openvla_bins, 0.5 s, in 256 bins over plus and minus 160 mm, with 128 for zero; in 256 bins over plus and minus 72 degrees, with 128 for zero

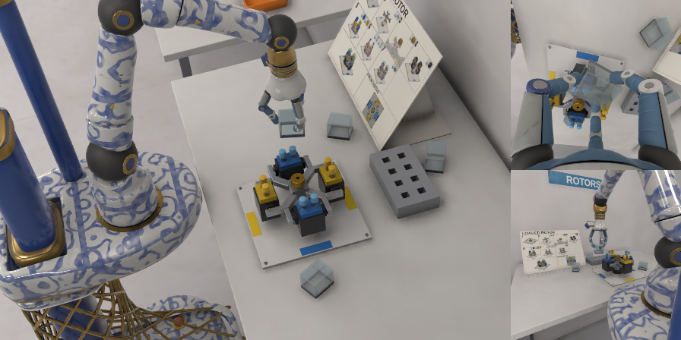R 80 -120 1837, 12 66 74, 99 -5 -11, 47, tips 0 -31 145, 28 16 146, -28 16 146. Base. Camera 2358, -11 -68 -73

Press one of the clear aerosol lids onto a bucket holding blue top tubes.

117 154 103 125 110 107 58 128 128 128 128 128 128 128 128 128 128 128 128
